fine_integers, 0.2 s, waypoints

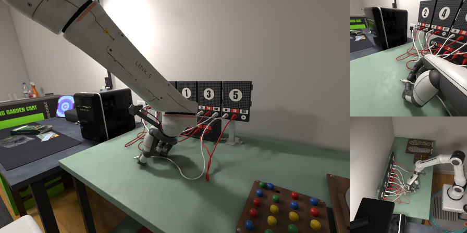R 497 53 777, -29 44 -85, 83 56 0, 0, tips 26 53 153, 26 79 155, 9 63 90, -14 59 81, -31 59 73. Base. Camera 131 -386 1097, 77 58 -28, 59 -81 -6
49653,5314,77687,-12403,-23243,-3569,0,2610,5295,15327,2645,7903,15541,936,6255,9030,-1384,5855,8106,-3076,5878,7298,0,0,0

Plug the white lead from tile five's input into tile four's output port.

49669,5442,77769,-12385,-23227,-3600,0,2592,5933,15119,2741,7321,15262,936,6441,8866,-1469,6015,7948,-3023,5869,7279,6,4,3
